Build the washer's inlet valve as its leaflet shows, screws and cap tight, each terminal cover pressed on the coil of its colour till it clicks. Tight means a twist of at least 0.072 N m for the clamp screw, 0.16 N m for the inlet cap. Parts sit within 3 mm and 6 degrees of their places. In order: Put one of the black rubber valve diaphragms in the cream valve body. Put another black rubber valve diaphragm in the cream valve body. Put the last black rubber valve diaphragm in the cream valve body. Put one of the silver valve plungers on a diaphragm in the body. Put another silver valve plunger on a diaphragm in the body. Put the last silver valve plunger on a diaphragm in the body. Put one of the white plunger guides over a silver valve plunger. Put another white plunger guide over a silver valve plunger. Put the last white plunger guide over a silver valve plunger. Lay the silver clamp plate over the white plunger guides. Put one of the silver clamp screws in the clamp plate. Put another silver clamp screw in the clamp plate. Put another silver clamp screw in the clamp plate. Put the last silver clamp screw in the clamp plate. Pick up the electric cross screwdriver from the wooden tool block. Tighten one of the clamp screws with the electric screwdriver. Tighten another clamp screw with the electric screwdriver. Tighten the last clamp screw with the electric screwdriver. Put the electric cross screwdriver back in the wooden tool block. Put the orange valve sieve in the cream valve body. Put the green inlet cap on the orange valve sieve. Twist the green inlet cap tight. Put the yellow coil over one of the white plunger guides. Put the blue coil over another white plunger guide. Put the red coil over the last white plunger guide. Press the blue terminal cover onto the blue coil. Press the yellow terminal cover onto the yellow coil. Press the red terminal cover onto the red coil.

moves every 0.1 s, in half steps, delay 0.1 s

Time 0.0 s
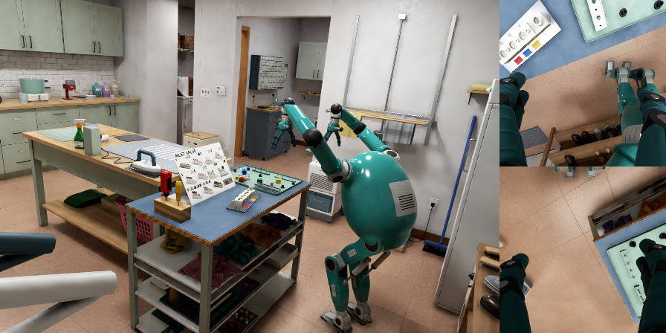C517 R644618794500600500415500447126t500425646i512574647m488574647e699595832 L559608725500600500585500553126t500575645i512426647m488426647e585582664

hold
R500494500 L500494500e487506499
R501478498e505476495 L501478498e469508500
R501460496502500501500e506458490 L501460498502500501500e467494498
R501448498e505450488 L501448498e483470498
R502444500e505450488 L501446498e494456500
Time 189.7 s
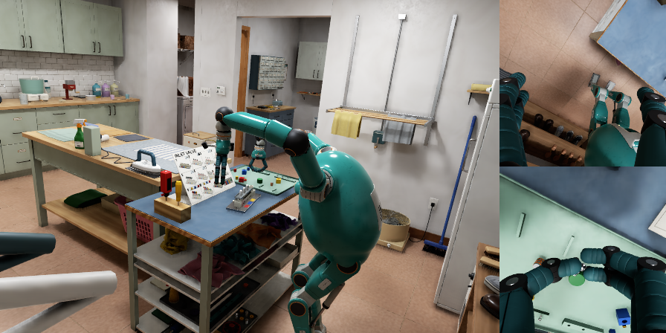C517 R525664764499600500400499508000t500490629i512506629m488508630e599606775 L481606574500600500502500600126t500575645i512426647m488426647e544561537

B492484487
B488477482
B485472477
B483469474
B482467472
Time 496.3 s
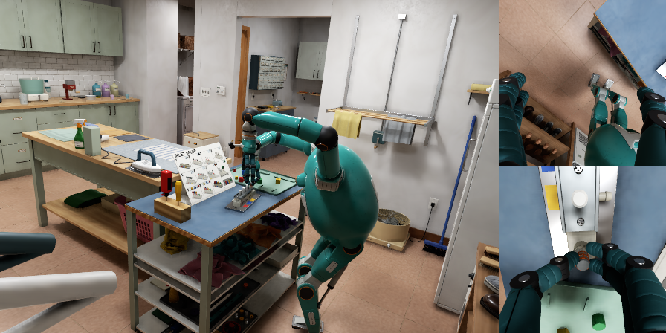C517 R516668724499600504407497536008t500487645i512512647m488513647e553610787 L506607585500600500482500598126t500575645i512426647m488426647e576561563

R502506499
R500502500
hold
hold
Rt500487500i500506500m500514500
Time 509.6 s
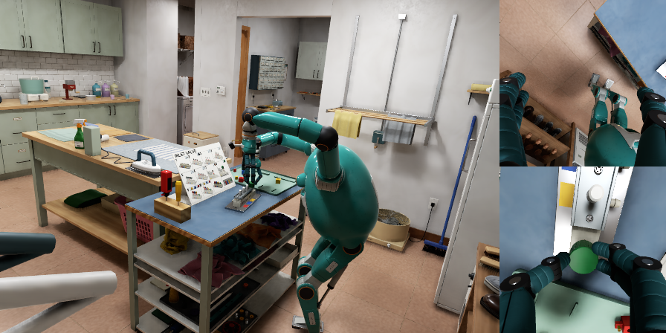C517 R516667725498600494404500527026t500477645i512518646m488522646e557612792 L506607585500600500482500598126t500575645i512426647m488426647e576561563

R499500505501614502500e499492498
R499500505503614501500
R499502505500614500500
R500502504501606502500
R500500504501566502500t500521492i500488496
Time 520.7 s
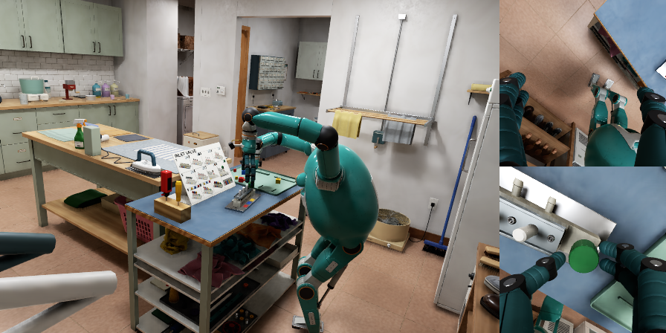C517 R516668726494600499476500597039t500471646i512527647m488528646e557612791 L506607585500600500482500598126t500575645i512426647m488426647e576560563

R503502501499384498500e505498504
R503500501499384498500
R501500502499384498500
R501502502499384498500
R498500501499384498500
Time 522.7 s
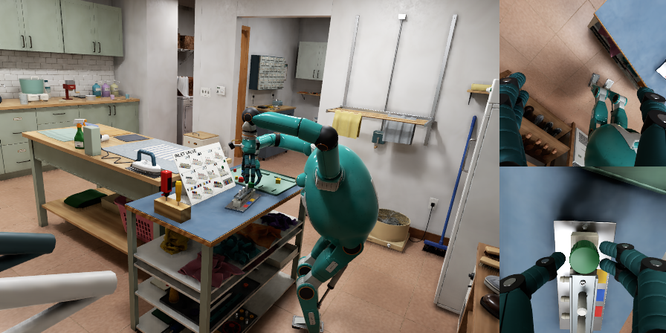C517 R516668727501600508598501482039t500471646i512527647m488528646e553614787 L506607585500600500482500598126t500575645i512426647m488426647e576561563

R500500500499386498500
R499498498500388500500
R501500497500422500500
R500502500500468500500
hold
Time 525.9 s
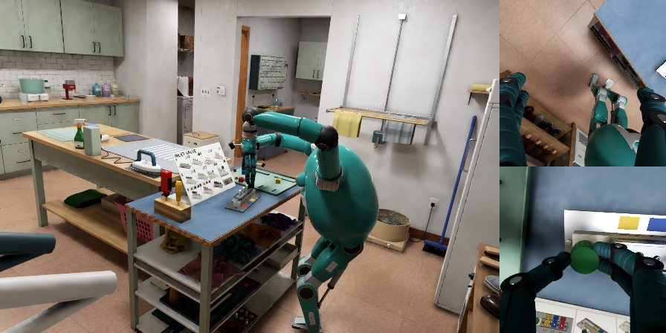C517 R517668726507600499463502407026t500478645i512520646m488523646e554615789 L506607585500600500482500598126t500575645i512426647m488426647e576560563

R498500501501616502500
R498500501501618502500
R499500503501618502500e510490510
R499500503501616502500
R498500504501616502500
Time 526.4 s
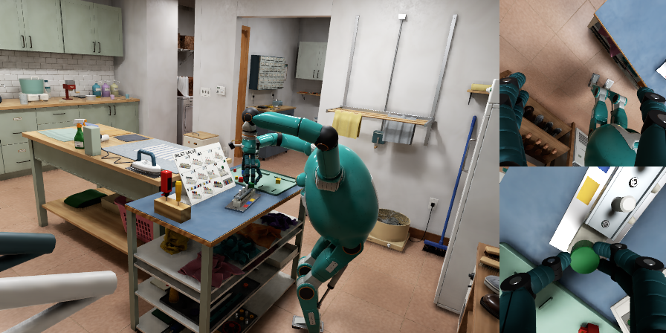C517 R517668725501600494401501488026t500478645i512520646m488523646e557614791 L506607585500600500482500598126t500575645i512426647m488426647e576560563

R498500504500616500500
R499500503501616502500
R500500504503616501500
R500500504503616501500e500490500
R500500504501616502500
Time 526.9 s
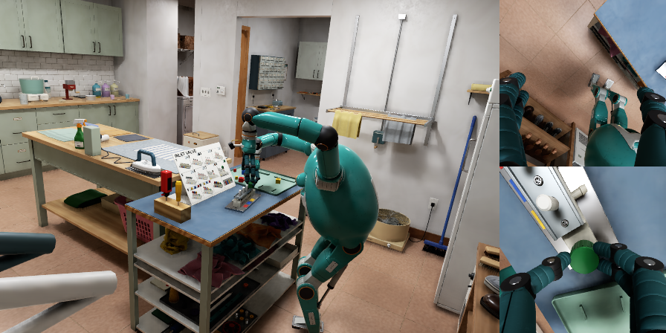C517 R516668725495600496442500581026t500478645i512520646m488523646e557614792 L506607585500600500482500598126t500575645i512426647m488426647e576560563

R500500504501612502500
R502500503500578500500
hold
R502500503502506499500
hold
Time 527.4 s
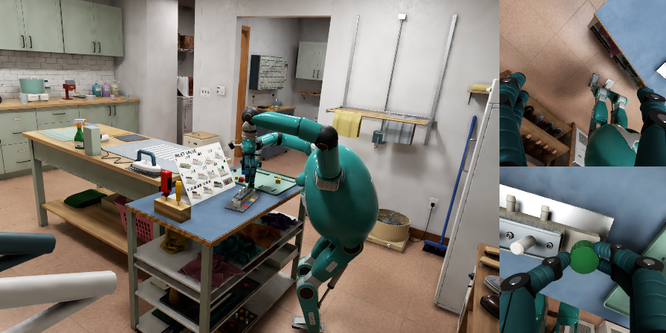C517 R515668726493600500505501600026t500478645i512520646m488523646e556613791 L506607585500600500482500598126t500575645i512426647m488426647e576560563

R500500500500500500500
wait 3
Rt500518493i500487495
Rt500509497i500494498m500492498
Rt500499500i500500501m500500501
Rt500498500i500502500m500502500
Rt500498500i500503500m500503500
Rt500497500i500503500m500504500
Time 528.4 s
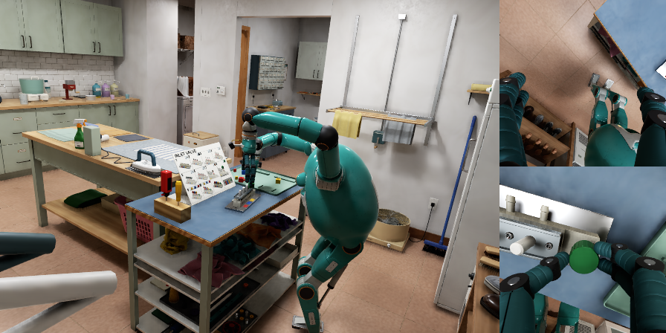C517 R515668726493600500505500600031t500475645i512522646m488525647e556613791 L506607585500600500482500598126t500575645i512426647m488426647e576560563

Rt500496500i500505500m500504500
Rm500501500
hold
Ri500502500
hold
R503500501500472500500
R504500502500426500500
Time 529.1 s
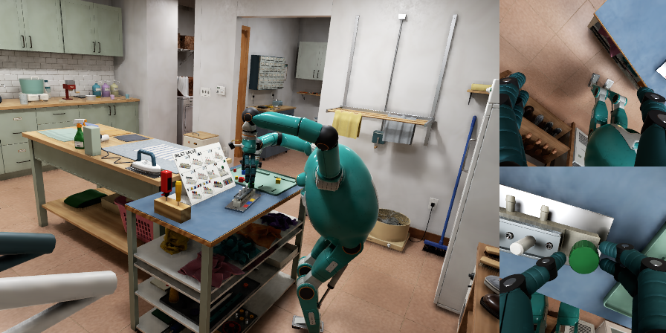C517 R515668726493600500505500600039t500471645i512527646m488528647e556613791 L506607585500600500482500598126t500575645i512426647m488426647e576560563

R502500503500398500500
R501498502499390498500
R500498500499390498500
R500500500500390500500e501496502
R501502502500388500500
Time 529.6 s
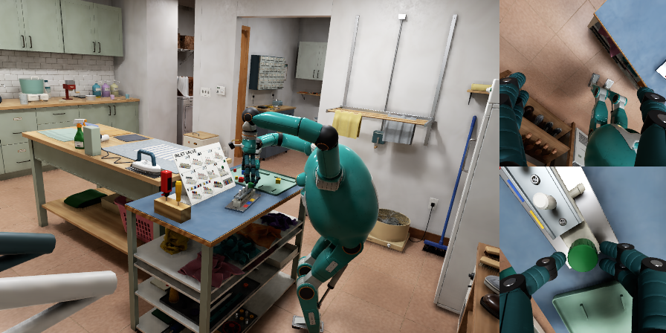C517 R516668726496600495428500569039t500471645i512528646m488528647e558614792 L506607585500600500482500598126t500575645i512426647m488426647e576560563

R499500503500388500500
R500498500499390498500
R500500500499390498500
R500500500499388498500e492500491
R501500502500388500500
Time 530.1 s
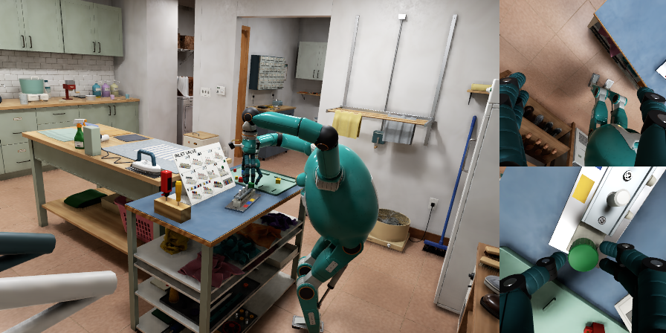C517 R516668726502600494403501474039t500471645i512528646m488528647e557615792 L506607585500600500482500598126t500575645i512426647m488426647e576560563

R498500501500390500500
R498502501499390498500
R498500501499388498500
R500500500500388500500e490494490
R499500498500390500500
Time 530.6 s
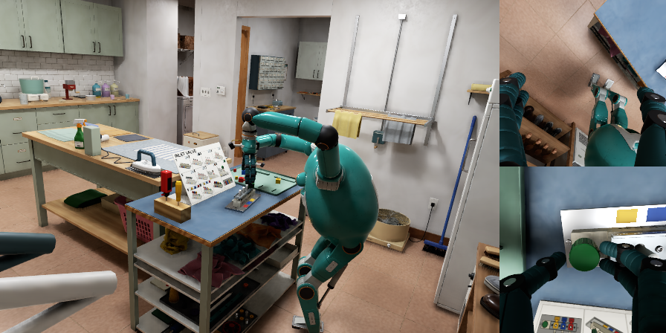C517 R516668727507600499473501404039t500471645i512528646m488528647e554616789 L506607585500600500482500598126t500575645i512426647m488426647e576560563

R498498501500390500500
R498498501499390498500
R499500498499388498500
R499502498500388500500e498496497
R500500500500390500500
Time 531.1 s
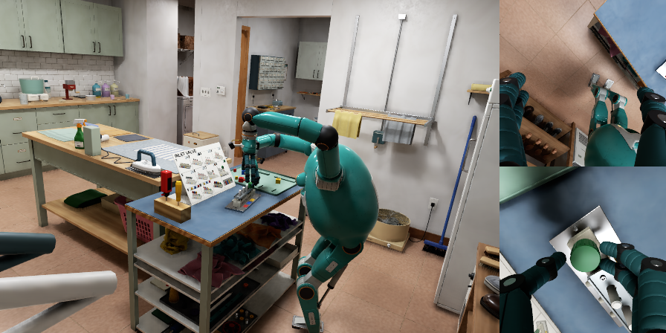C517 R516668727505600505569501427039t500471645i512528646m488528647e553615787 L506607585500600500482500598126t500575645i512426647m488426647e576560563

R500500500499390498500
R501502497499390498500
R499500498500418500500
R500498500500462500500
hold
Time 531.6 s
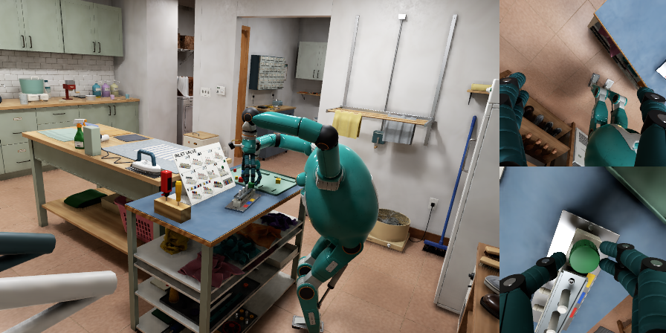C517 R516668726499600507599500513039t500471645i512528646m488528647e553615787 L506607585500600500482500598126t500575645i512426647m488426647e576560563

R500500500
R500502500500500500500t500501500i500499500m500498500
Rt500505500i500495500m500494500
hold
Rt500505500i500495500m500494500
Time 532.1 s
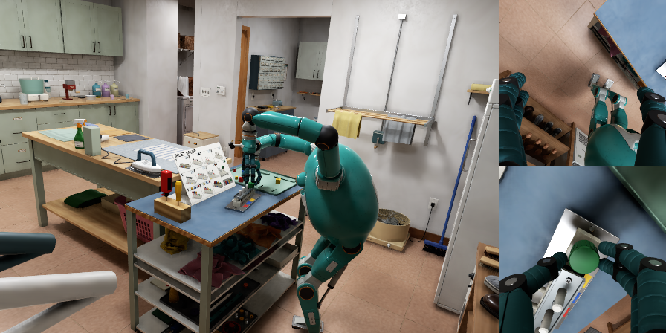C517 R516668726498600507598500517034t500474645i512525646m488525647e553615787 L506607585500600500482500598126t500575645i512426647m488426647e576560563

Rt500505500i500495500m500499499
Rt500500499i500495500
Rt500501500i500500501m500497499
Rt500509497i500495498m500490498
Rt500516495i500490496m500486496
R500498500500522500500t500516494i500489496m500486496
R500498500500558500500e496494498
R500498500500580500500t500515495m500486496
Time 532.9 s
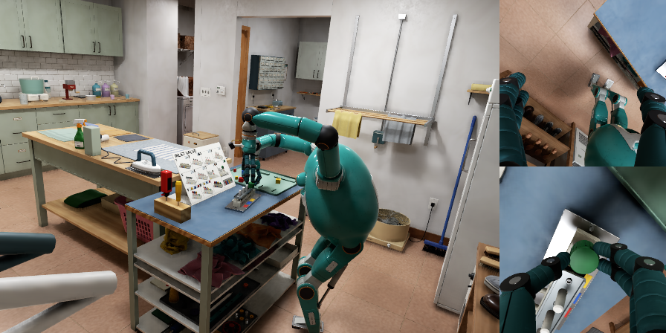C517 R516668727499600507599500511027t500478645i512520646m488523647e553615787 L506607585500600500482500598126t500575645i512426647m488426647e576560563

R500498500501586502500
R500498500501586502500
R500498500501588502500t500515494i500489496m500485495
R499498498501588502500t500517494i500488496m500483495
R497498499500586500500t500519492i500486495m500482494
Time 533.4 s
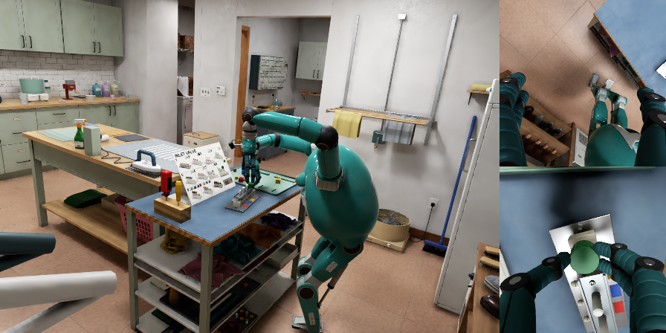C517 R516668727504600506579501438026t500478645i512520646m488523647e553615787 L506607585500600500482500598126t500575645i512426647m488426647e576560563

R498498501500586500500t500520492e505496504
R498498501501588502500
R497498499501588502500
R497498499501588502500
R498498501501588502500
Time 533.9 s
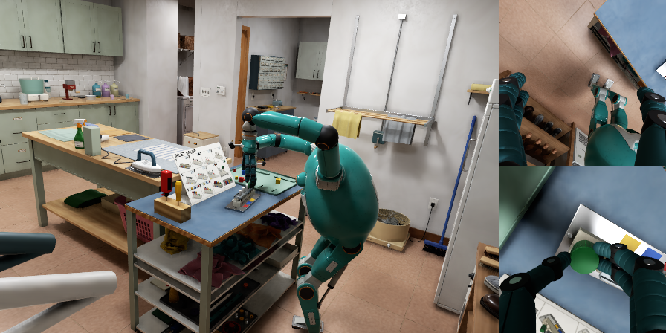C517 R517669726507600502510501401026t500478645i512520646m488523647e554615788 L506607585500600500482500598126t500575645i512426647m488426647e576560563

R497498502501588502500e508494509
R497498502501588502500
R497498502501588502500
R497498502501574502500
R500500500500472500500
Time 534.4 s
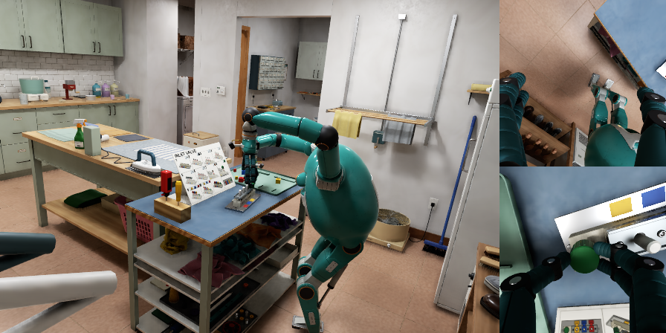C517 R517669726506600497436501424026t500478645i512520646m488523647e555615790 L506607585500600500482500598126t500575645i512426647m488426647e576560563

R496500505500444500500
hold
hold
hold
R498500504500504500500
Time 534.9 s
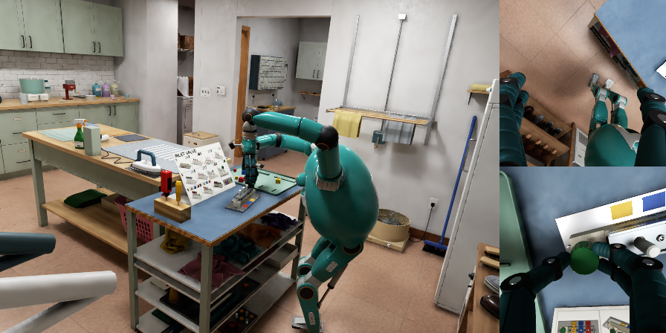C517 R517668726507600497445501417025t500478645i512519646m488523647e555616789 L506607585500600500482500598126t500575645i512426647m488426647e576560563

R498500504500510500500
R497500502501512502500
R497500502501510502500
R498500504500506500500
R496500505
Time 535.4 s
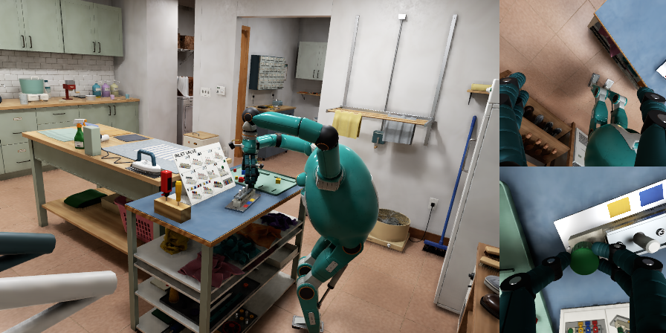C517 R517669726506600497438501422025t500478645i512518646m488523647e555616790 L506607585500600500482500598126t500575645i512426647m488426647e576560563

hold
hold
R496500505501506502500
R496500505501512502500
R496500505501514502500
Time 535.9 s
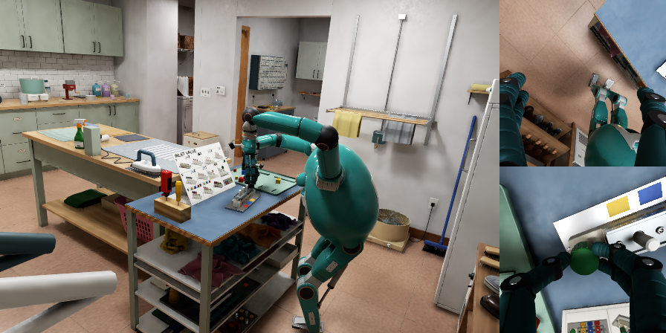C517 R517669726506600496435501424025t500478645i512518646m488523647e555616790 L506607585500600500482500598126t500575645i512426647m488426647e576560563

R496500505500514500500
hold
Ri500490496m500481493
hold
hold
R494500506501508502500
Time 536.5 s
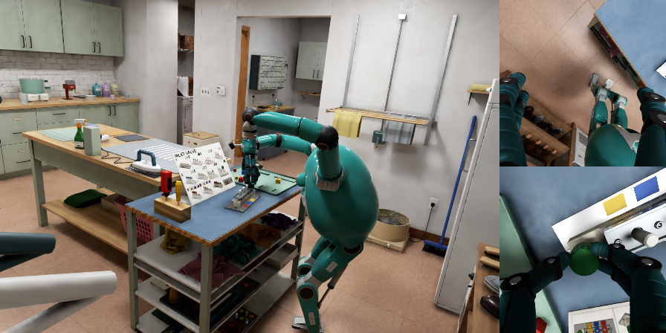C517 R517669725506600495430501429024t500478645i512517645m488523647e556616790 L506607585500600500482500598126t500575645i512426647m488426647e576560563

R494500506501514502500
R495500507501516502500
R495500507501514502500
R495500507502510499500
Ri500492497
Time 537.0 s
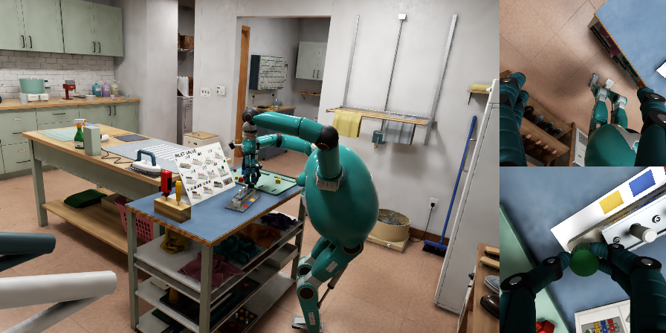C517 R517669725505600495424501435024t500479645i512516645m488524647e556616790 L506607585500600500482500598126t500575645i512426647m488426647e576560563

hold
R493500508501502502500
R498500501500500500500
hold
hold
hold
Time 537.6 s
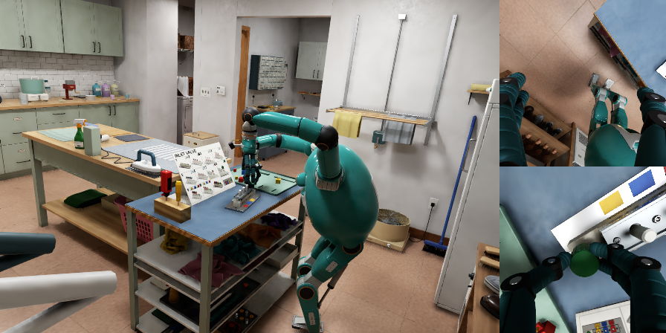C517 R517669725506600495424501436024t500479645i512516645m488524647e556616790 L506607585500600500482500598126t500575645i512426647m488426647e576560563

R500500500500500500500
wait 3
Rt500518493i500494498
Rt500509497i500497499m500490498
Rt500499500i500501500m500500501
Rt500498500i500502500m500502500
Rt500498500i500503500m500503500
Rt500497500i500504500m500503499
Rt500491500i500512501m500508500
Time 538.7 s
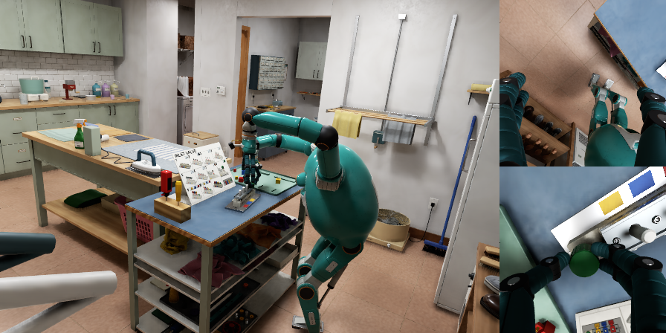C517 R517669725506600495424501435029t500476645i512518645m488526647e556616790 L506607585500600500482500598126t500575645i512426647m488426647e576560563

Rt500489500i500515501m500508500
Rt500492500m500505500
hold
hold
hold
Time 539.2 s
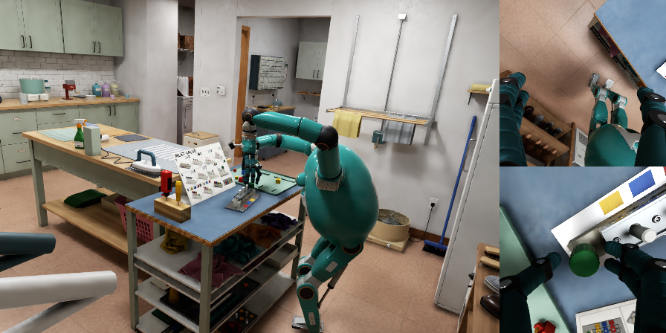C517 R517669725506600495423501436051t500465645i512533646m488534647e556616790 L506607585500600500482500598126t500575645i512426647m488426647e576560563

R499474505501502502500t500495500i500505500m500505499
R500452516502500503500t500493500i500507500m500507499
R523454544501492502500m500506500
R549470573501482502500
R564486595501474502500
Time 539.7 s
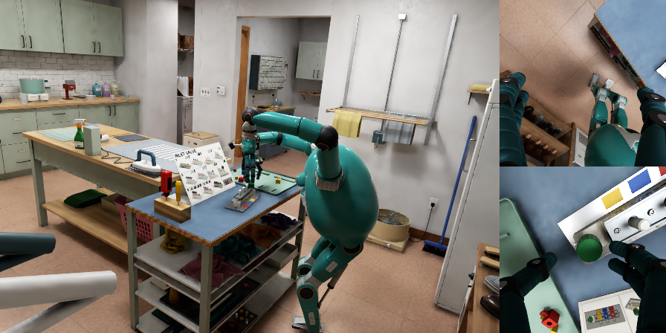C517 R519661729505600496425501434063t500459645i512539646m488540646e559612793 L506607585500600500482500598126t500575645i512426647m488426647e576560563

R571496602503470501500
R572500604503468501500
R572500604501468502500
R572500604501468502500
R573500606502466503500
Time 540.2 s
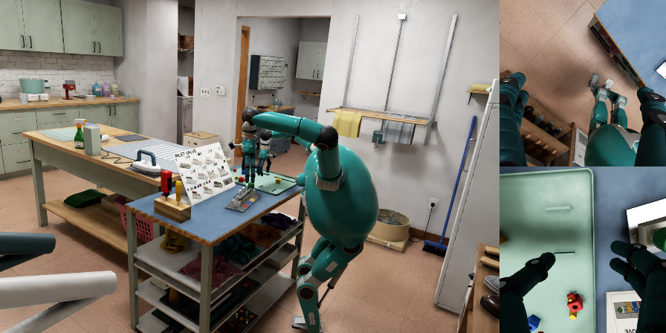C517 R537660757503600498445500416065t500458645i512540646m488541647e589604810 L506607585500600500482500598126t500575645i512426647m488426647e576560563

R572500604502466503500
R571500602502468503500
R567500595502472503500e612426465
R559504586501476502500
R546520568501480502500
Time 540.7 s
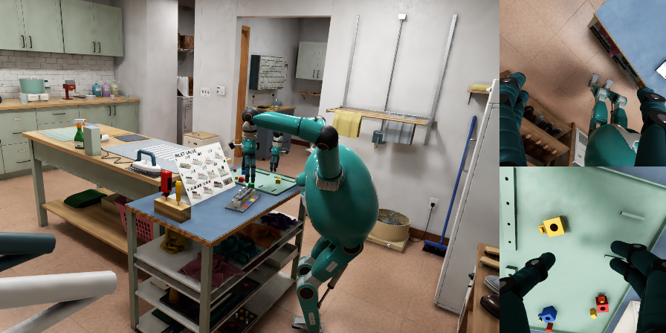C517 R556660784500600501472501404065t500458645i512540646m488541647e624584809 L506607585500600500482500598126t500575645i512426647m488426647e576560563

R533538550501484502500
R518544527501488502500
R507540512
R502524503500496500500
R500508500
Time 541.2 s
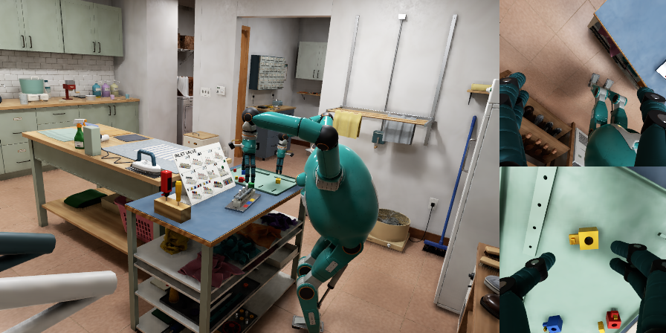C517 R563669795499600500485500401065t500458645i512540646m488541647e632579805 L506607585500600500482500598126t500575645i512426647m488426647e576560563

hold
hold
R499524498502500499500
R499546498501500497500
R499556498
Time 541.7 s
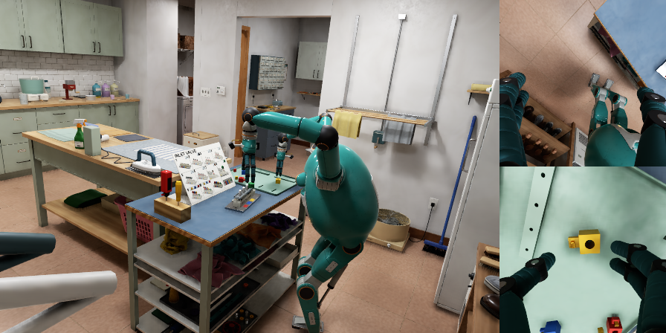C517 R563673795499600501486501401065t500458645i512540646m488541647e631580806 L506607585500600500482500598126t500575645i512426647m488426647e576560563

R498552501
R500544500500498500500
R500532500
R500516500
hold
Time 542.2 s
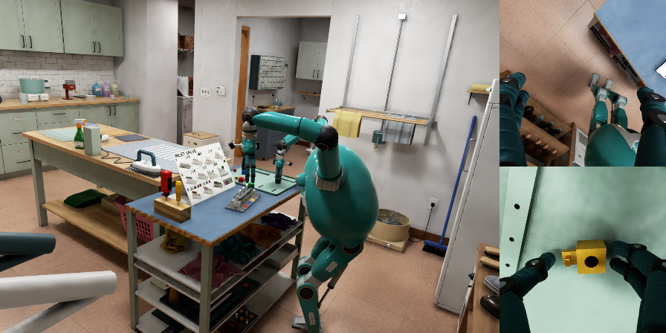C517 R563685795500600500486500401065t500458645i512540646m488541647e625585809 L506607585500600500482500598126t500575645i512426647m488426647e576560563

R500500500
hold
Rt500504500i500496500m500496500
Rt500505500i500495500m500495500
Rt500505500m500495500
Rt500505500i500495500m500495500
Rt500505500i500495500m500495500
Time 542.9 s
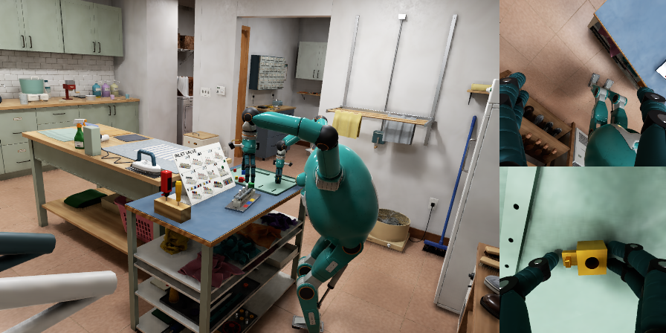C517 R563685795500600500486500401056t500463645i512536646m488536647e625585809 L506607585500600500482500598126t500575645i512426647m488426647e576560563

Rt500505500m500495500
Rt500505500i500495500m500495500
Rt500500501m500499500
Rt500502499i500499500m500498499
Rt500508498i500496499m500494499
Rt500514496i500492498m500491498
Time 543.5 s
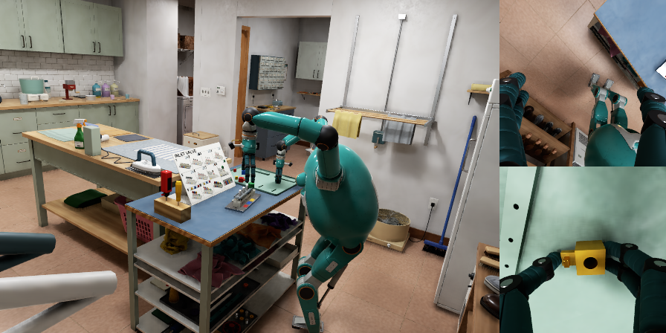C517 R563685795500600500487500401048t500467646i512531646m488532647e625585809 L506607585500600500482500598126t500575645i512426647m488426647e576560563

Rt500514497i500491498m500490498
Ri500490498m500489498
hold
hold
R499476498500504500500
R495454491500510500500
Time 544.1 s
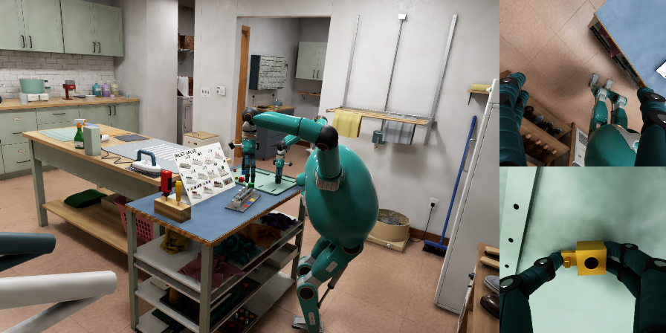C517 R563685795500600500486500401045t500469645i512531646m488531646e625585809 L506607585500600500482500598126t500575645i512426647m488426647e576560563

R480446465500526500500
R465454435500542500500
R452462412499556498500
R444470403499568498500
R441472398500576500500
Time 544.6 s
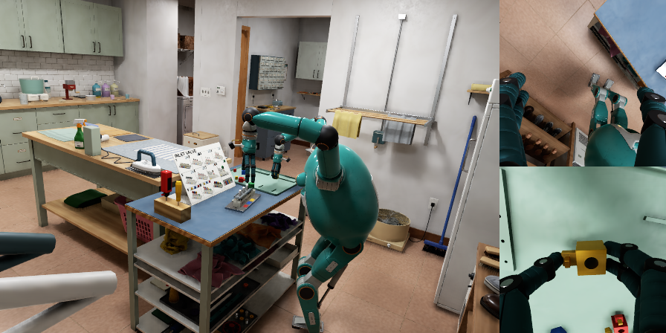C517 R556673783500600501458500409045t500469645i512531646m488531646e621587810 L506607585500600500482500598126t500575645i512426647m488426647e576560563

R441472398500580500500e389560508
R443472397500582500500e378556497
R443472397500582500500e373552481
R444474399500584500500e375542468
R442472400500584500500e379526454
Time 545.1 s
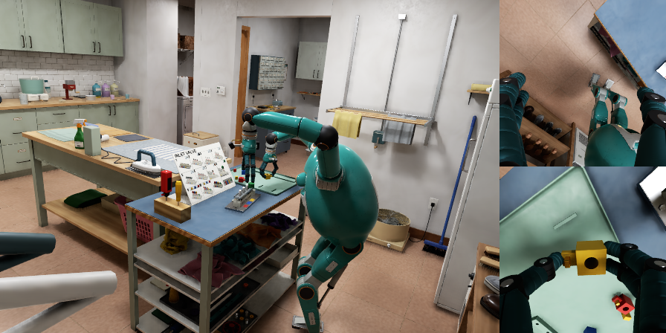C517 R541665755500600501408501460045t500469645i512531646m488531646e591604811 L506607585500600500482500598126t500575645i512426647m488426647e576560563

R442472400500580500500
R445472400501576502500
R448474405501568502500
R452474412499560503500
R459478425498548501500
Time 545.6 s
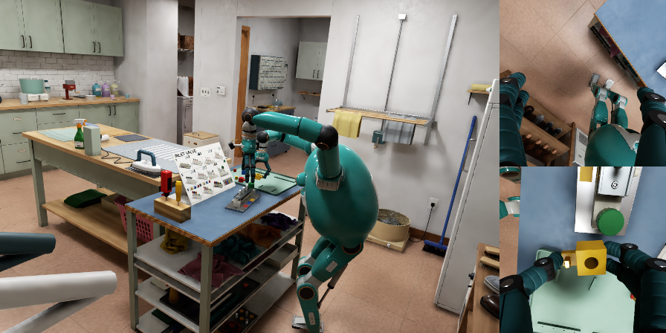C517 R526658729500600501405500530045t500469645i512531646m488531646e560608794 L506607585500600500482500598126t500575645i512426647m488426647e576560563

R466482437500538500500
R479490464500522500500
hold
hold
R501500502
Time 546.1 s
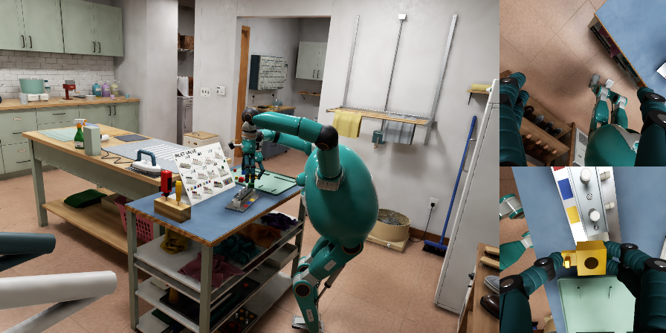C517 R519654715501600500417500556045t500469645i512531646m488531646e549607783 L506607585500600500482500598126t500575645i512426647m488426647e576560563

hold
hold
B500498504
B502491516
B503483533
